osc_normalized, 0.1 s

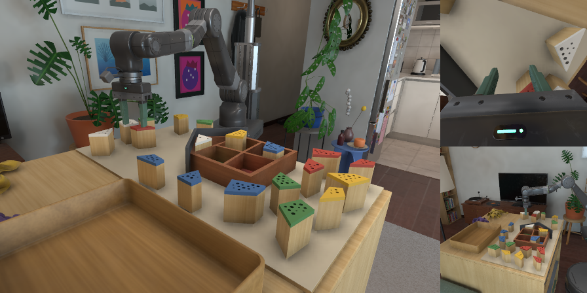R 731 -88 128, 0 0 -100, 0 -100 0, 58. Base. Camera 1394 465 354, -87 -35 -35, -38 93 2

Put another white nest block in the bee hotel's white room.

[0.035, -0.168, -0.032, -0.001, -0.001, -0.072, -0.05, 0.000, 0.000, 0.000]
